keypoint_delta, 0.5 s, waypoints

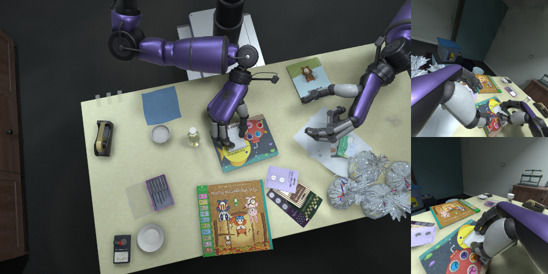R 129 1109 279, 25 82 -52, -79 -14 -60, 40, tips 28 49 218, 42 115 219, 11 116 219, -17 70 115, -37 68 104. L 386 934 319, -85 53 -4, -4 0 100, 95, tips 27 -22 217, 41 -143 220, 11 -143 219, -17 -70 115, -37 -68 104. Camera 1157, 0 97 25, 100 0 0

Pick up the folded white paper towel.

R500504500495499496505501504t498502500i500496500m500495500r499500499l501500500 L500501500498500502501500493t500500500i500500500m500500500r500500499l500501500
